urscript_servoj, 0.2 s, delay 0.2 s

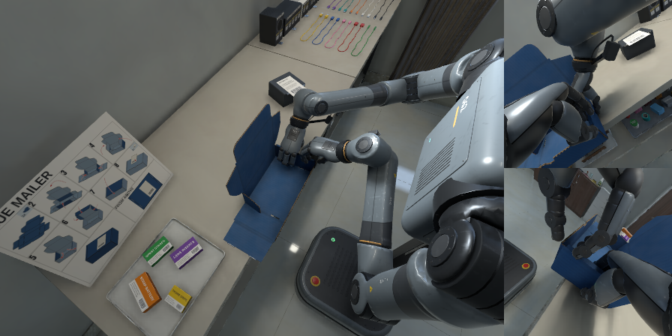R joints 16 43 -38 112 71 -69 -48, 437 -92 818, -1 1 -100, -2 100 1, 4, tips 17 40 122, 25 61 123, 6 61 123, -14 61 121. L joints 2 9 -71 115 -38 -85 67, 359 -92 887, 18 -8 -98, -98 4 -18, 20, tips 17 -28 124, 25 -65 125, 6 -63 126, -14 -66 121. Torso joints 695. Base. Camera 271 418 1565, 31 -45 -84, -85 -52 -4
servoj([0.2851, 0.7447, -0.6622, 1.9578, 1.2401, -1.2008, -0.8323]) # right
rq_move(243) # right
set_thumb([0.017, 0.040, 0.122]) # right
set_index([0.025, 0.061, 0.123]) # right
set_middle([0.006, 0.061, 0.123]) # right
set_ring([-0.014, 0.061, 0.121]) # right
servoj([0.0275, 0.1523, -1.2451, 1.9986, -0.6663, -1.4864, 1.1769]) # left
rq_move(202) # left
set_thumb([0.017, -0.028, 0.124]) # left
set_index([0.025, -0.065, 0.125]) # left
set_middle([0.006, -0.063, 0.126]) # left
set_ring([-0.014, -0.066, 0.121]) # left
set_torso([0.695])
set_base([0.000, 0.000, 0.0000])

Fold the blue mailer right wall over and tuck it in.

servoj([0.3428, 0.7118, -0.6678, 1.8697, 1.2569, -1.2077, -0.8605]) # right
rq_move(255) # right
set_thumb([0.019, 0.054, 0.118]) # right
set_index([0.025, 0.056, 0.122]) # right
set_middle([0.006, 0.058, 0.123]) # right
set_ring([-0.014, 0.060, 0.121]) # right
servoj([0.0555, 0.1373, -1.1916, 1.9559, -0.6143, -1.4569, 1.1572]) # left
rq_move(195) # left
set_thumb([0.017, -0.027, 0.124]) # left
set_middle([0.006, -0.069, 0.127]) # left
set_ring([-0.015, -0.066, 0.121]) # left
set_base([0.000, 0.000, 0.0001])
